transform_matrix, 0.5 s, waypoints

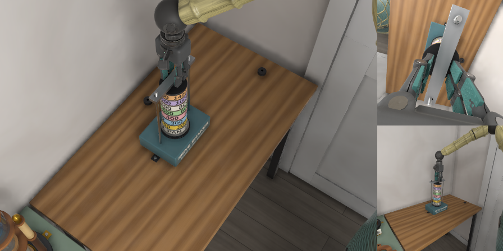R 748 -368 335, 0 0 -100, 96 -29 0, 36. Camera 444 425 1458, 16 -49 -86, -95 -32 0
matrix: 0.290 0.957 0.000 0.748 0.957 -0.290 -0.002 -0.368 -0.002 0.000 -1.000 0.335; gripper: 0.036

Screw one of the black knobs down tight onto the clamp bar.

matrix: 0.288 0.958 0.000 0.751 0.958 -0.288 -0.004 -0.370 -0.004 0.001 -1.000 0.348
